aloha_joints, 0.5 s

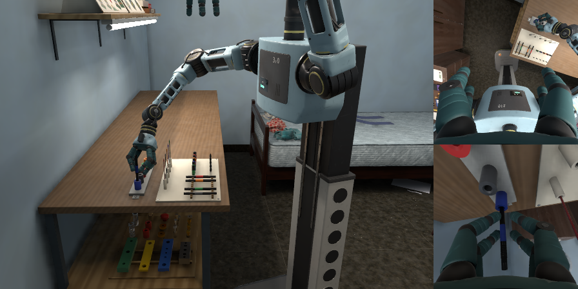R joints 78 60 -113 92 -64 23 42, 524 -221 80, 35 53 -77, -82 57 2, 13, tips 19 -15 131, 19 15 131, -19 15 131, -19 -15 132. L joints 162 6 -120 67 -19 108 -37, 348 17 620, 0 0 -100, 0 -100 0, 112, tips 19 66 131, 19 -66 131, -19 -66 131, -19 66 131. Torso joints 786. Base. Camera 635 983 614, -30 -89 -35, -95 32 0
[2.828, 0.096, -2.086, 1.170, -0.336, 1.879, -0.648, 1.00, 0.019, 0.066, 0.131, 0.019, -0.066, 0.131, -0.019, -0.066, 0.131, -0.019, 0.066, 0.131, 1.356, 1.047, -1.969, 1.604, -1.113, 0.409, 0.740, 0.12, 0.019, -0.015, 0.131, 0.019, 0.015, 0.131, -0.019, 0.015, 0.131, -0.019, -0.015, 0.132, 0.786, 0.000, 0.000, 0.000]

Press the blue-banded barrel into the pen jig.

[2.829, 0.095, -2.085, 1.171, -0.334, 1.878, -0.645, 1.00, 0.019, 0.066, 0.131, 0.019, -0.066, 0.131, -0.019, -0.066, 0.131, -0.019, 0.066, 0.131, 1.606, 0.590, -2.211, 1.349, -1.367, 0.937, 1.301, 0.13, 0.019, -0.014, 0.131, 0.019, 0.015, 0.131, -0.019, 0.015, 0.131, -0.019, -0.016, 0.132, 0.786, 0.000, 0.000, 0.000]
